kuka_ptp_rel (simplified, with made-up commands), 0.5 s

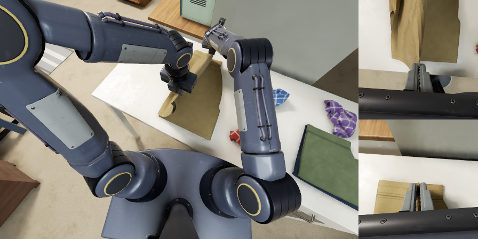R joints -21 76 -19 49 -30 32 46, 760 -71 901, 57 -11 -81, -18 -98 0, 7. L joints -34 21 -3 116 -24 48 28, 376 56 1036, 13 -5 -99, -34 -94 0, 2. Torso joints 566. Base. Head 9 66. Camera 33 9 1557, 40 6 -91, 15 -99 0

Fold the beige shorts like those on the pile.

R: PTP_REL {A1 7.68, A2 -3.43, A3 8.33, A4 5.21, A5 2.25, A6 -8.11, A7 -8.34}
R: GRIP(7.2)
L: PTP_REL {A1 -5.38, A2 8.55, A3 -0.26, A4 1.18, A5 -2.37, A6 -7.45, A7 9.61}
L: GRIP(0.3)
